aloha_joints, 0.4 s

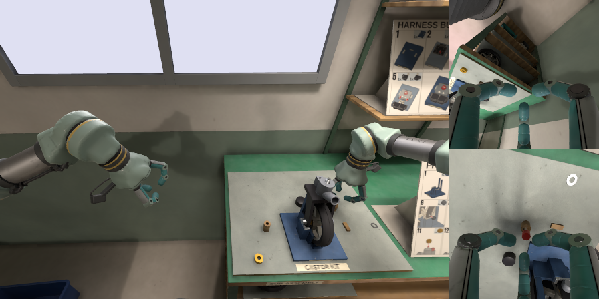R joints 97 44 -118 71 -100 83 15, 580 -369 85, 0 0 -100, -97 26 0, 29, tips 0 -22 132, 19 11 132, -20 12 132. L joints 72 57 -59 124 -130 104 110, 465 219 203, 27 -28 -92, 21 95 -23, 28, tips 0 22 133, 19 -11 133, -19 -11 132. Torso joints 425. Base. Camera 114 5 615, 80 5 -60, 6 -100 0
[1.255, 0.997, -1.033, 2.162, -2.261, 1.822, 1.923, 0.20, 0.000, 0.022, 0.133, 0.019, -0.011, 0.133, -0.019, -0.011, 0.132, 1.702, 0.763, -2.065, 1.245, -1.753, 1.443, 0.261, 0.20, 0.000, -0.022, 0.132, 0.019, 0.011, 0.132, -0.020, 0.012, 0.132, 0.425, 0.000, 0.000, 0.000]

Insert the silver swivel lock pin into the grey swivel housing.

[1.256, 0.997, -1.033, 2.162, -2.261, 1.822, 1.923, 0.20, 0.000, 0.023, 0.132, 0.019, -0.011, 0.132, -0.019, -0.012, 0.132, 1.668, 0.763, -2.064, 1.244, -1.764, 1.411, 0.290, 0.17, 0.000, -0.022, 0.132, 0.018, 0.010, 0.132, -0.018, 0.011, 0.132, 0.425, 0.000, 0.000, 0.000]
